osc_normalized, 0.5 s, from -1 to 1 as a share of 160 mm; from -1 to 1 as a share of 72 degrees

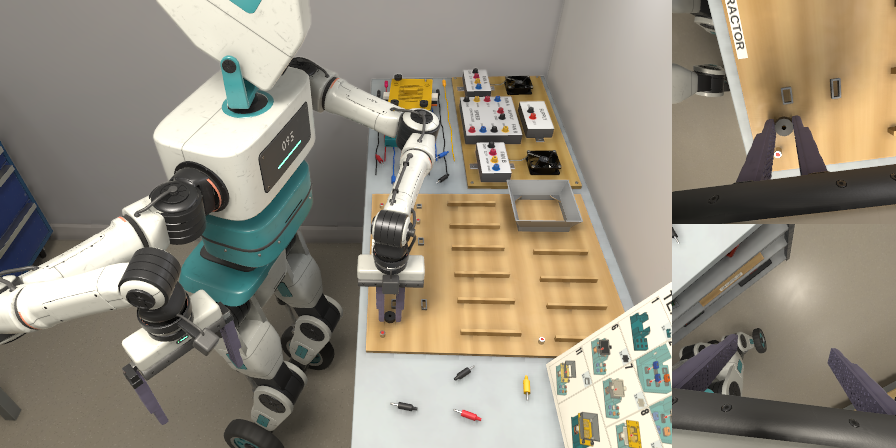R 219 -470 229, 0 0 -100, -40 -92 0, 128. L 400 -91 29, 0 0 -100, 94 34 0, 25. Base. Camera 640 -770 993, -33 64 -69, 91 41 -6

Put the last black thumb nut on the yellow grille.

[0.000, 0.000, 0.000, 0.000, 0.000, 0.000, -1.00, -0.048, 0.215, 0.179, 0.000, -0.001, 0.141, 0.74, 0.000, 0.000, 0.000]
